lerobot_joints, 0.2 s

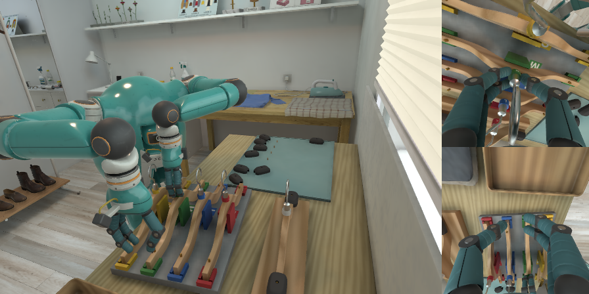R joints 105 74 -74 79 -80 93 0, 569 -345 174, 0 1 -100, -88 -47 0, 27, tips 0 -22 146, 12 21 147, -12 22 147. L joints 118 17 -74 83 -85 90 -135, 414 -138 136, 1 0 -100, -70 71 -1, 12, tips 0 16 145, 12 -14 146, -12 -12 147. Torso joints 424. Base. Camera 1004 -512 563, -66 63 -40, 71 70 -7
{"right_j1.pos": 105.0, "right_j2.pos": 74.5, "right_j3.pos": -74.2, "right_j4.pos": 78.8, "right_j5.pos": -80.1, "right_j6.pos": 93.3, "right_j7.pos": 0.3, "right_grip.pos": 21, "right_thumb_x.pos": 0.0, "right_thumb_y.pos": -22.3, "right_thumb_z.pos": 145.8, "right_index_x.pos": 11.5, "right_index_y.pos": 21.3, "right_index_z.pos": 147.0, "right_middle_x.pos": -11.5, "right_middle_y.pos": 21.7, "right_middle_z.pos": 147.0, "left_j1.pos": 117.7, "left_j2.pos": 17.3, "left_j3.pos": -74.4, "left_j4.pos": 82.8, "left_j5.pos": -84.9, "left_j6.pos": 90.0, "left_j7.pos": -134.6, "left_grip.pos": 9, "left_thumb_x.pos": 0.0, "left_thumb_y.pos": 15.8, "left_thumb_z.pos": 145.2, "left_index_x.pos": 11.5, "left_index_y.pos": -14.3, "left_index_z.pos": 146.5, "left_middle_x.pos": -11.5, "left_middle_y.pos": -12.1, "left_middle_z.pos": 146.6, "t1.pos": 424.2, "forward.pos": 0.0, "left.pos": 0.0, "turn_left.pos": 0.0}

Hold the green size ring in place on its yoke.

{"right_j1.pos": 105.0, "right_j2.pos": 74.5, "right_j3.pos": -74.2, "right_j4.pos": 78.8, "right_j5.pos": -80.1, "right_j6.pos": 93.3, "right_j7.pos": 0.3, "right_grip.pos": 21, "right_thumb_x.pos": 0.0, "right_thumb_y.pos": -22.3, "right_thumb_z.pos": 145.9, "right_index_x.pos": 11.5, "right_index_y.pos": 21.5, "right_index_z.pos": 147.0, "right_middle_x.pos": -11.5, "right_middle_y.pos": 21.8, "right_middle_z.pos": 146.9, "left_j1.pos": 117.8, "left_j2.pos": 17.3, "left_j3.pos": -74.5, "left_j4.pos": 82.8, "left_j5.pos": -84.8, "left_j6.pos": 89.9, "left_j7.pos": -130.1, "left_grip.pos": 0, "left_thumb_x.pos": 0.0, "left_thumb_y.pos": 9.8, "left_thumb_z.pos": 142.2, "left_index_x.pos": 11.5, "left_index_y.pos": -10.4, "left_index_z.pos": 144.7, "left_middle_x.pos": -11.5, "left_middle_y.pos": -6.9, "left_middle_z.pos": 144.5, "t1.pos": 424.2, "forward.pos": -0.1, "left.pos": 0.1, "turn_left.pos": 0.0}
